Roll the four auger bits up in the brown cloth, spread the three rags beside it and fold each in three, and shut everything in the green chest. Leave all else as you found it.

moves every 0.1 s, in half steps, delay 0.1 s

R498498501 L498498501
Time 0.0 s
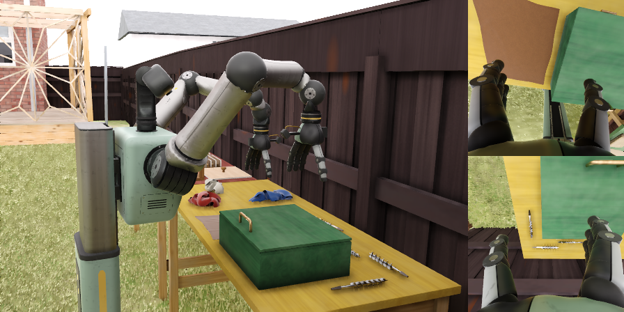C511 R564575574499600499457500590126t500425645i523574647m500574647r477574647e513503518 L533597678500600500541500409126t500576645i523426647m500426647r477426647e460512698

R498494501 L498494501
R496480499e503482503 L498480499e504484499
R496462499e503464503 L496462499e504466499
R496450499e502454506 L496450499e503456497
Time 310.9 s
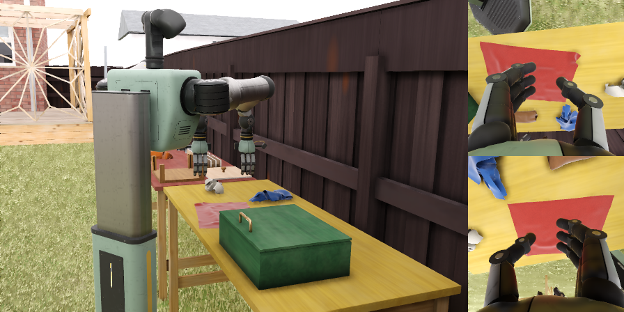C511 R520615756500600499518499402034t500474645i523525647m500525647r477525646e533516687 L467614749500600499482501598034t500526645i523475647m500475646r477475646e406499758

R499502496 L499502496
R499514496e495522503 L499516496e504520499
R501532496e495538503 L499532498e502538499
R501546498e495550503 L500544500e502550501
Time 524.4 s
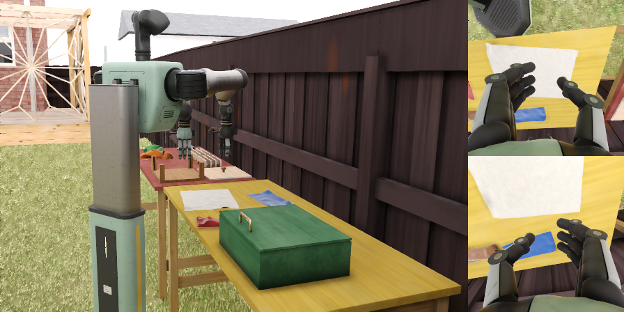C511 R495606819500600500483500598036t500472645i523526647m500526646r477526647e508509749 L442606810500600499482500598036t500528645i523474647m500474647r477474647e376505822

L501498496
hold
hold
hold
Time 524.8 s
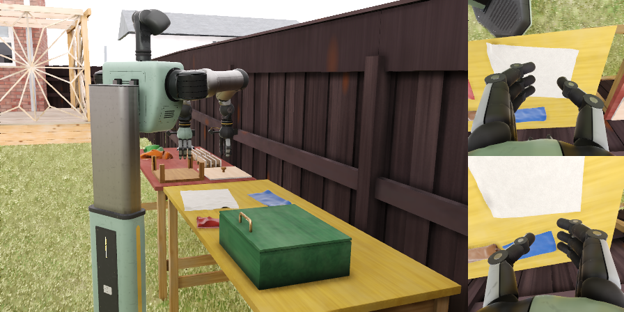C511 R495606818500600500483500598036t500472645i523526647m500526646r477526647e508509749 L442606809500600500482500598036t500528645i523474647m500474647r477474647e376505822

R499504496 L499504498
R501516496e495522503 L501516496e504520499
R501532496e495538503 L501532496e504536499
R499544496e495550503 L499544498e502548499
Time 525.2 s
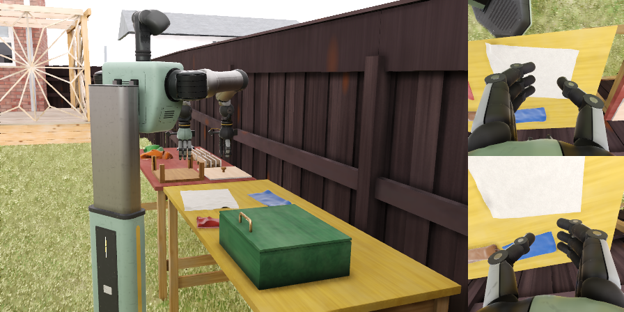C511 R495609818500600500483500598036t500472645i523526647m500526646r477526647e508513749 L442609809500600500482500598036t500528645i523474647m500474647r477474647e376509822

R499550498e493554504 L500552500e504552501
R499550498e493550504 L499550498e504548501
R499542496e495544503 L499540496e504544499
R499542496e495548503 L499542496e502546499
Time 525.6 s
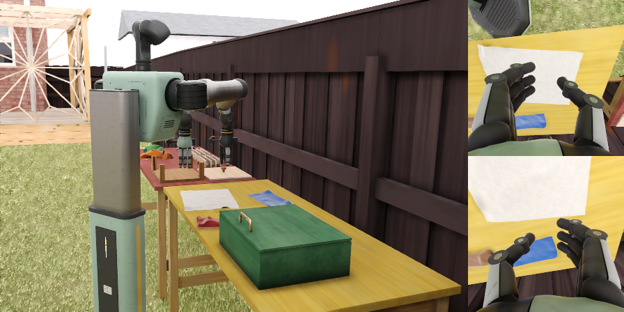C511 R495620819500600500483500598036t500472645i523526647m500526646r477526647e508523750 L442620810500600499482501598036t500528645i523474647m500474647r477474647e376520822

R501542496e495550503 L499542496e502548499
R499544496e495550503 L499544498e504548499
R499540498e495546503 L502540499e504544499
R499538498e495546503 L499540498e502544499
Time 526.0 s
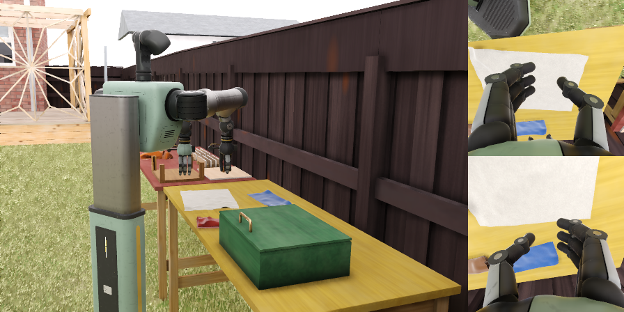C511 R495630818500600500483500598036t500472645i523526647m500526646r477526647e508533750 L442630810500600500482500598036t500528645i523474647m500474647r477474647e376530822

R501528496e496540501 L499528496e500538500
R499514496 L499514496
hold
hold
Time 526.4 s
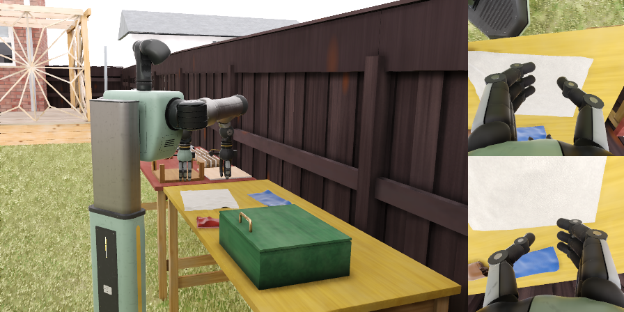C511 R495635819500600500483500598036t500472645i523526647m500526646r477526647e508537749 L442635810500600500482500598036t500528645i523474647m500474647r477474647e376534822

hold
R501500496
hold
R499508498 L502508499
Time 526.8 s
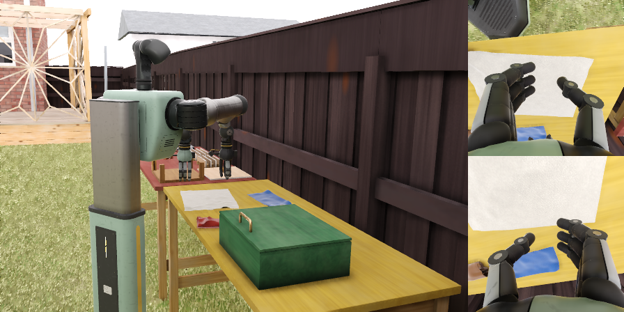C511 R495635819500600500483500598036t500472645i523526647m500526646r477526647e508538749 L442636809500600500482500598036t500528645i523474647m500474647r477474647e376534822

R500520500 L504520499
R500534500 L504532501
R499544502502500499500 L507542502
R499550504 L507546502
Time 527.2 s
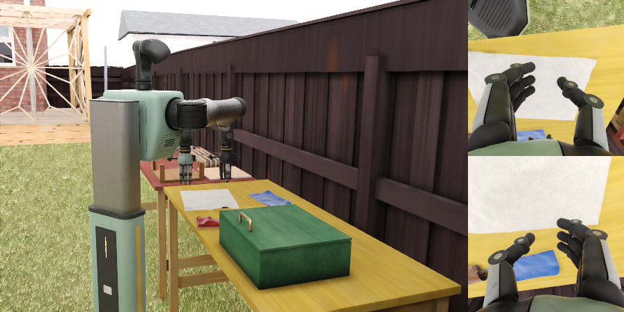C511 R495642819500600500483500598036t500472645i523526647m500526646r477526647e506542751 L443642810500600499482500598036t500528645i523474647m500474647r477474647e378539822

R501552504 L507550502
R499550504 L507550504499500498500
R499550502502500499500 L507548502
R499544502 L507542502
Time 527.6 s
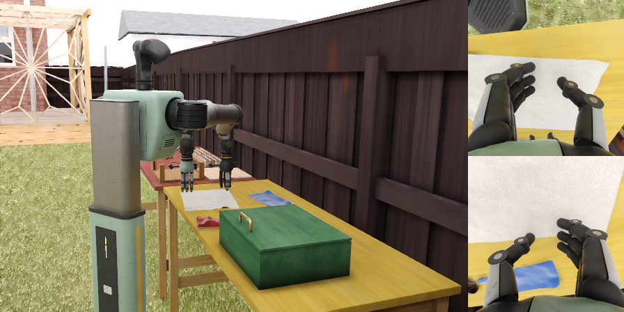C511 R495654821500600501483499598036t500472645i523526647m500526646r477526647e502550752 L445653811500600499482501598036t500528645i523474647m500474647r477474647e380546822

R501536502 L506536500
R500522500 L504522499500500500500
R499508498 L501508498
hold
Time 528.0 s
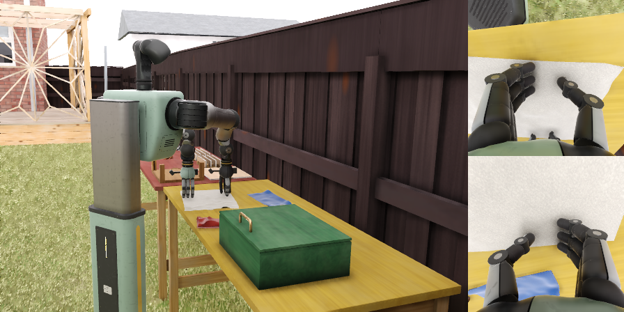C511 R495659822500600501483499598036t500472645i523526647m500526646r477526647e499554753 L446659812500600499482501598036t500528645i523474647m500474647r477474647e382549821

L499498498
hold
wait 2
R500498494
hold
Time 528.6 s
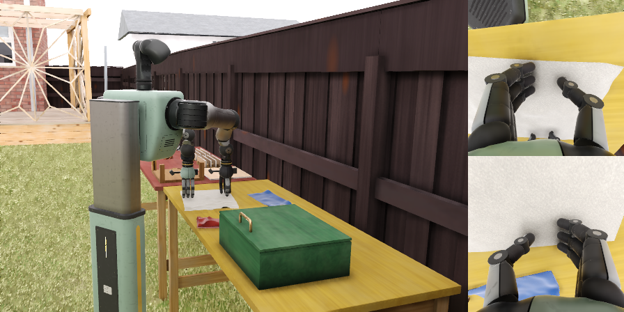C511 R495659822500600501483499598036t500472645i523526647m500526646r477526647e499554753 L446659812500600499482501598036t500528645i523474647m500474647r477474647e382549821

hold
hold
hold
R497500497501500502500 L499500496
R497502497 L499502496500502500500
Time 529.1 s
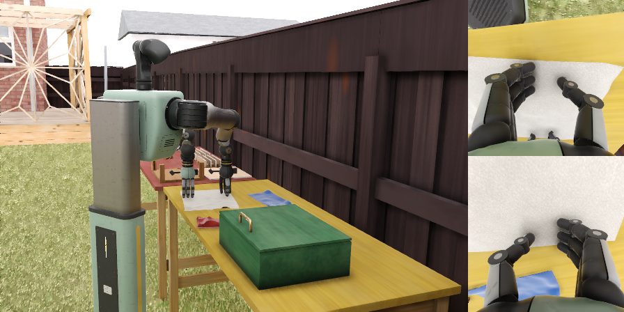C511 R495659822500600501483499598036t500472645i523526647m500526646r477526647e500555753 L446659812500600499482501598036t500528645i523474647m500474647r477474647e382549821

R499502496 L499504496
R499502496502500499500
R499504498 L499504498
hold
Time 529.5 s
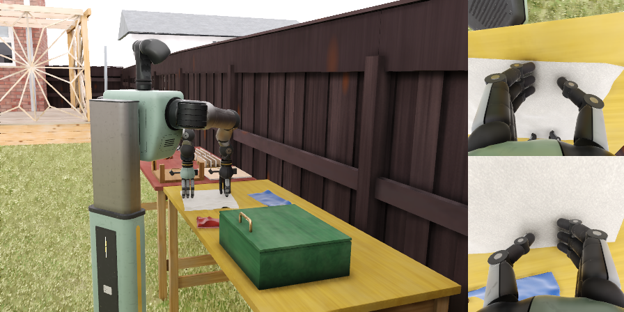C511 R495660822500600502483498598036t500472645i523526647m500526646r477526647e500555753 L446659812500600499483501599036t500528645i523474647m500474647r477474647e382549821

L499504498498500501500
hold
hold
Li500501500r500501500
R501504496t500503500i500496500m500497500r500496500 L501502496t500497500i500504500m500504500r500504500
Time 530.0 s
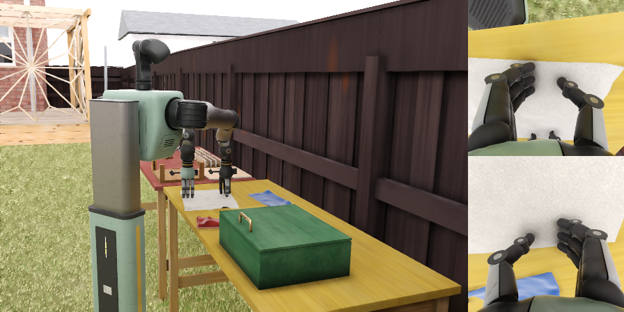C511 R495660822500600502483498598036t500472645i523526647m500526646r477526647e499555753 L446659812500600499483501599036t500527645i523474647m500474647r477474647e382549821

R500504494t500504500i500495500m500495500r500495500 L500502494t500496500i500505500m500505500r500505500
R500502494i500495500 L500502494i500505500r500505500
R500502494t500504501i500495500m500495500r500495500 L500504492t500496500i500505500m500505500r500505500
R500502494t500504501i500495500m500495500r500495500 Lt500496500i500505500m500505500r500505500
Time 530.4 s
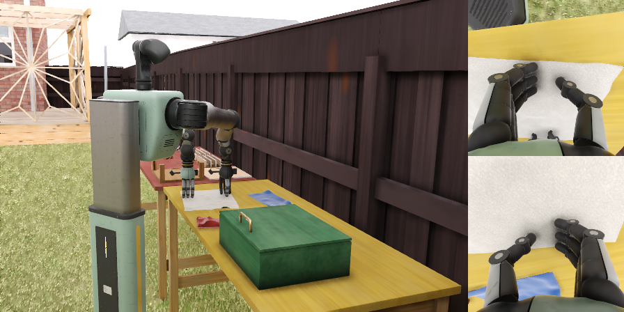C511 R495660821500600502483498598028t500475644i523521647m500521646r477521647e500555753 L446659811500600498483502599028t500524644i523479647m500479647r477479647e382549821

R500502494i500495500r500495500 L500502492i500505500m500505500r500505500
Rt500505500i500495500m500495500r500495500 Lt500496501i500505500m500505500r500505500
R500504494t500505500i500495500m500495500r500495500 L500504494t500496501i500505500m500505500r500505500
Rt500505500i500495500m500495500r500495500 Lt500496500i500505500m500505500r500505500
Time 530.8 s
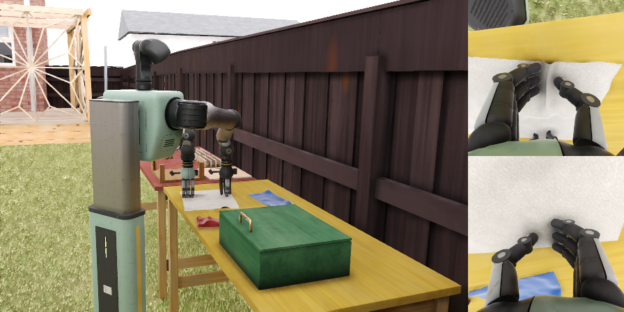C511 R495660820500600502483498598019t500479645i523515647m500516646r477515647e502555752 L446659810500600498483502599018t500521645i523485647m500485647r477485647e383550821

R500502494t500505500i500495500m500495500r500495500 L500504492t500495500i500506500m500505500r500505500
R500502494t500504500i500495500m500495500r500495500 L500504492t500495500i500506500m500505500r500505500
R500502494t500504500i500495500m500495500r500495500 L500502492i500506500m500505500r500505500
R500502494t500504500i500495500m500495500r500495500 Lt500496500i500506500m500505500r500505500
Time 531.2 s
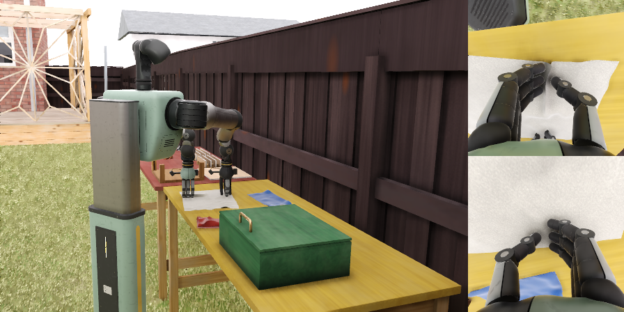C511 R495660819500600502483498598008t500484645i523510647m500510647r477510647e503554751 L446659809500600498483502599008t500516645i523491647m500491647r477490647e383550821

R500504494t500504500i500494500m500495500r500495500 L498504494t500496500i500506500m500505500r500505500
R500504494t500504501i500494500m500495500r500495500 L498504494t500496500i500506500m500505500r500506500
R500502492t500504501i500494500m500495500r500495500 L498502494t500496501i500505500m500505500r500505500
Rt500504500i500495500m500495500r500494500 L498504494t500496501m500505500r500505500
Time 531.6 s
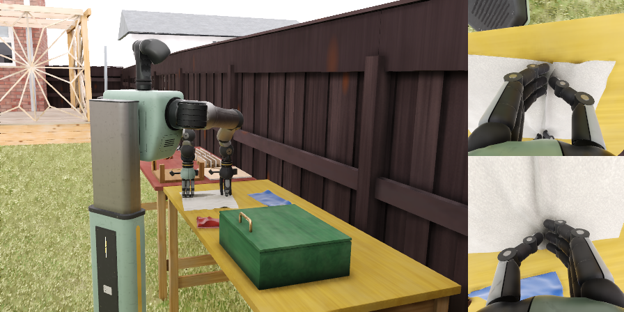C511 R495660819500600502483498598000t500488645i523504647m500505647r477505647e504554751 L446659809500600498483502599000t500513645i523497647m500495647r477496647e383550821

R501504496t500505500m500495500 L499504496t500499499i500502499m500502499r500501499
Rt500505500 Lt500495498i500504499m500505498r500503499
Rt500505500 L499504496t500491496i500505498m500507497r500504498
Rt500503499i500498499r500498499 Lt500490496i500505498
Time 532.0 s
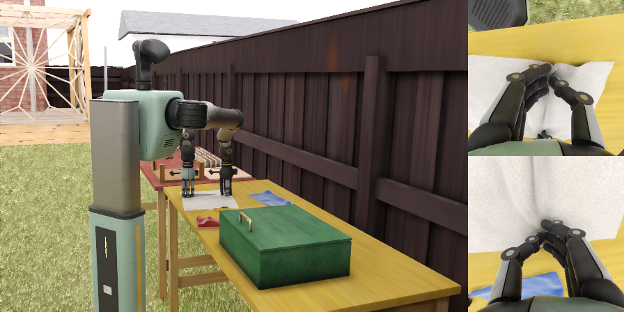C511 R495659819500600502483498598000t500490646i523501647m500503648r477500647e504554751 L446659808500600498483502599000t500513645i523500647m500495647r477500646e383550821

R499504496t500506497i500496498m500494497r500497498 Lr500503499
Rt500509496i500495498m500492497r500496498 L499504498
Rt500509496
hold
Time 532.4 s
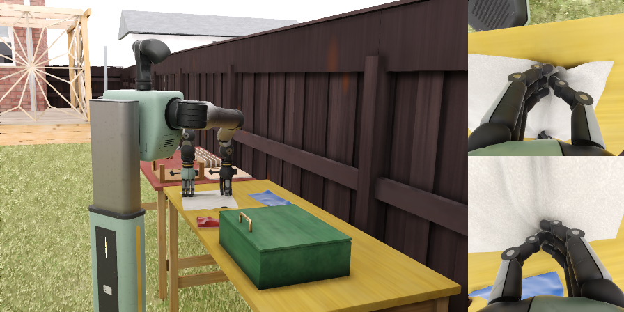C511 R495659819500600502483498598000t500491645i523497646m500504648r477496645e504554751 L446659808500600498483502599000t500512645i523502646m500495647r477501646e383550821

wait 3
R501494496
R501492496
hold
hold
